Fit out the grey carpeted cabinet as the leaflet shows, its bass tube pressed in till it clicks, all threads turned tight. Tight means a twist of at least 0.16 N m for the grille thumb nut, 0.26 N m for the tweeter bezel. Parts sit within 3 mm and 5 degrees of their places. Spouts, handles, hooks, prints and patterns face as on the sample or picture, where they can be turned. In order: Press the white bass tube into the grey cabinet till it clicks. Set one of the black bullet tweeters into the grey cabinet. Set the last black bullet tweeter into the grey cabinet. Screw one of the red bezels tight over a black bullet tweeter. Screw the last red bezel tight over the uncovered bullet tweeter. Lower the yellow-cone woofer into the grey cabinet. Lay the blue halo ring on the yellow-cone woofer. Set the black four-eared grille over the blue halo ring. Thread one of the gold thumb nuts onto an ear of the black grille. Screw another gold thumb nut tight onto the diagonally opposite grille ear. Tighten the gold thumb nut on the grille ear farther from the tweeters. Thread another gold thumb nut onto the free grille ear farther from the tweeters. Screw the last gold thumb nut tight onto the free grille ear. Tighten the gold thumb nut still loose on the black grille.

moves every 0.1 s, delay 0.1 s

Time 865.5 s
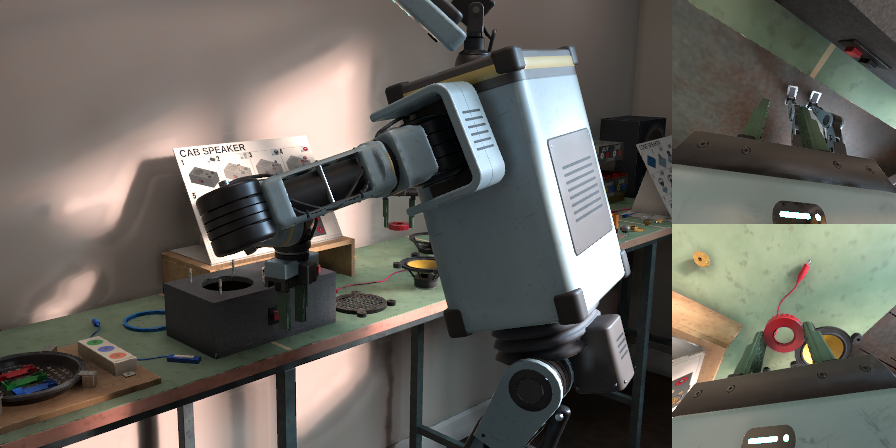C513 R534616743500600500599500511052e607556755 L480630602500600500552500585041e465563527

R450489455499459500500e440501496
R452489453500460500500e440501492
R454489452500461501500e441500487
R455490451500461501500
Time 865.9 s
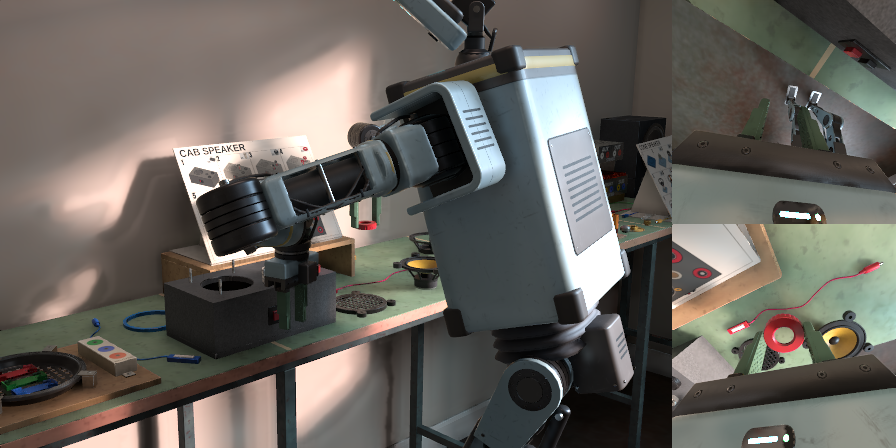C513 R513611723500600500575500566052e581556752 L480630602500600500552500585041e465563527

R455488450500463501500
R456490449500465500500
R456489450499467500500
R456489451499469500500
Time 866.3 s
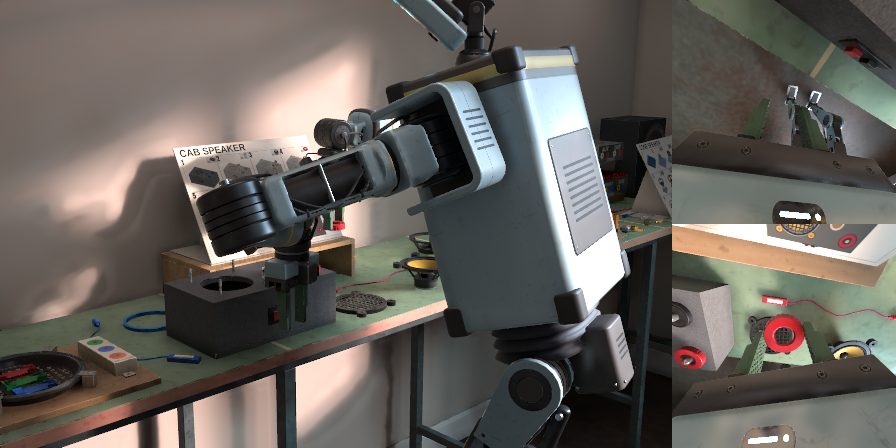C513 R493606702500600500530500595052e557555740 L480630602500600500552500585041e465563527

R456490450500471501500
R456495450500473501500
R462508457500476501500
R470522466500479501500
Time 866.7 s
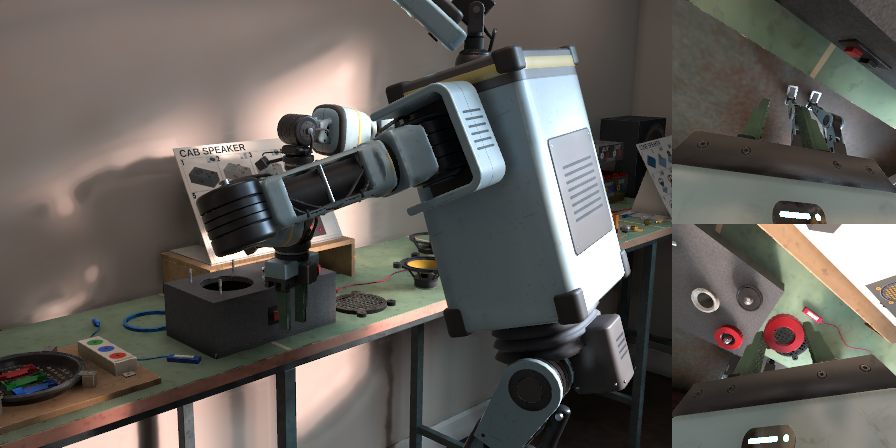C513 R475603681501600500488500599052e537553722 L480630601500600500552500585041e465563527

R483528481500487501500
R494527494500495501500
R500517501
hold
